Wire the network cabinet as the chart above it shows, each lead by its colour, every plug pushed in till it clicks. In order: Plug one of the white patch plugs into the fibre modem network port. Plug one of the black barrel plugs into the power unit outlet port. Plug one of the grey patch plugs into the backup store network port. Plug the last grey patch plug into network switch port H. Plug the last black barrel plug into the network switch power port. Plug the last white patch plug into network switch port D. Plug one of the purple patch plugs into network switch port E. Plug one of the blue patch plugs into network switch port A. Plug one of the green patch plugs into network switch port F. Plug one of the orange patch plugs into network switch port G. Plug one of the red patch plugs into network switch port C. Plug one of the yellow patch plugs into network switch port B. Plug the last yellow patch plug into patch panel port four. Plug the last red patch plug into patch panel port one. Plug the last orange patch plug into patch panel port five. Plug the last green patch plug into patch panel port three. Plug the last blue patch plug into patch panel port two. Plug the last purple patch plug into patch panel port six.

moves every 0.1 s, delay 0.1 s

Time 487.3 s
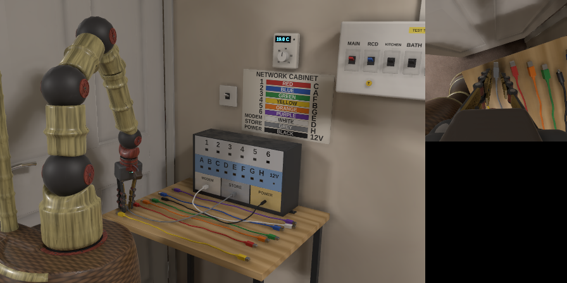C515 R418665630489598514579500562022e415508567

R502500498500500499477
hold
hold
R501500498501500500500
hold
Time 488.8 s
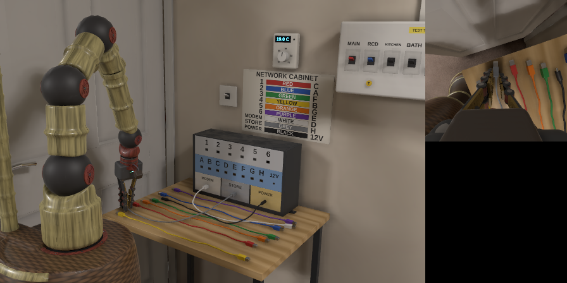C515 R419664630490598514579500561012e415507566

R521474496500507500500
R530475493500511500500
R541478492500514500500
R549483491499516500500
R553486490499517500500
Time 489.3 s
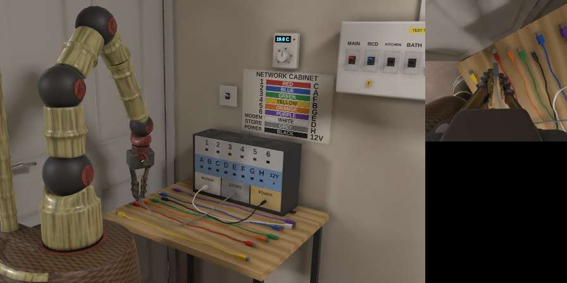C515 R434652627492598516589500546012e417501557

R554487489500517499500
R554487489500517499500
R554487489499517499500
R555488489499517499500
R554489489499517499500
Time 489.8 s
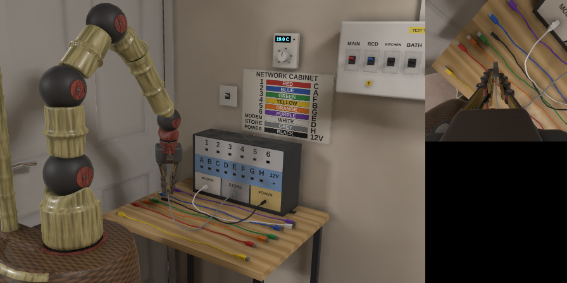C515 R461646623496598517598501518012e426499552

R555489489500517499500
R555489489500517499500
R555489490500517499500
R555488492499517499500
R554488493499517499500
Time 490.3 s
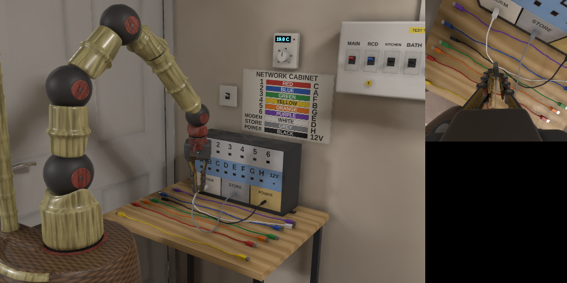C515 R490641618501598518599501488012e435500550

R554488494500517499500
R555488496500517499500
R554489497500517499500
R553489500500516499500
R550491502500516499500
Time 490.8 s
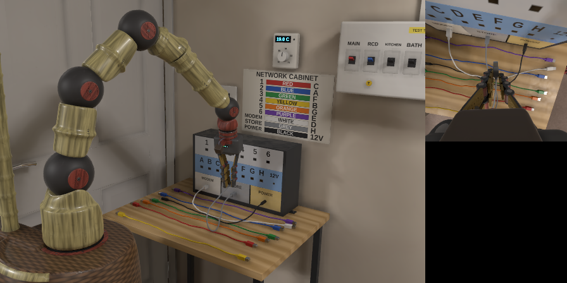C515 R515636616506598516592501461012e447503552

R543494504499513499500
R533499506500510499500
R522502507500506498500
R513504507500503499500
R506504506
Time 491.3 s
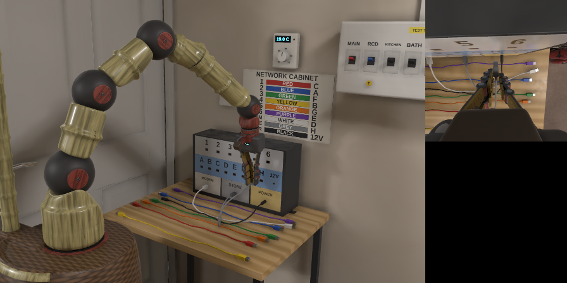C515 R537635619510599514582500443012e457510556

R502503504
hold
hold
hold
hold
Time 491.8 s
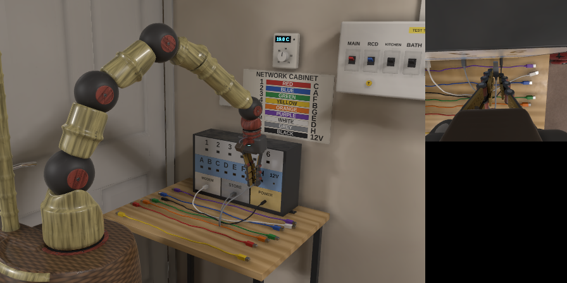C515 R538637621510599514582500443012e459512558

hold
hold
hold
R498498500
Re503498504
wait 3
R499498501501501499500
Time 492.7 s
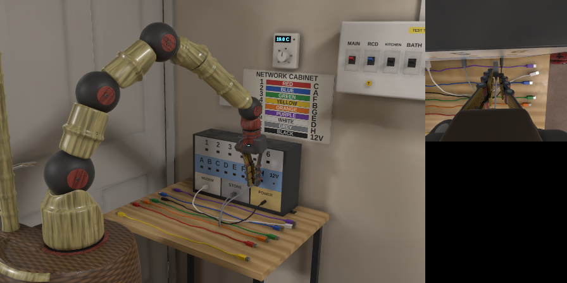C515 R538637621510599514582500443012e460511558

R500498502
R501498503501501499500
R502498504
R501499504
R501499504
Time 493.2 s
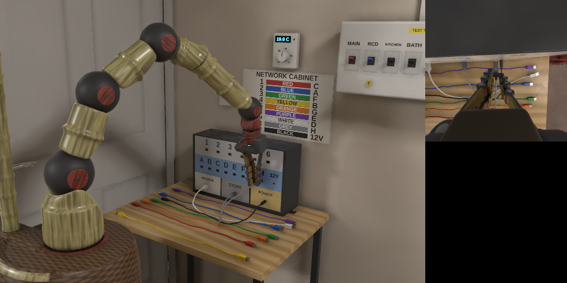C515 R539637622511598515581500442012e460512558

R502498505
R503498505
R504498507
R505497509
R505497509
